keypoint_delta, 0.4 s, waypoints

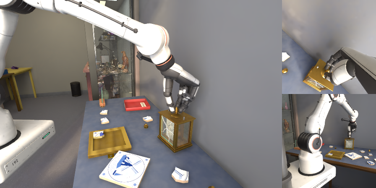R 141 232 556, -1 100 0, 89 1 46, 8, tips 21 53 176, 33 81 177, 8 83 177, -14 58 81, -31 59 73. Base. Camera 398, 0 30 96, 100 1 0

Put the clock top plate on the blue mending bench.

R501494500506499503492499496t500510497i499495498m500495498r499502499l500500499
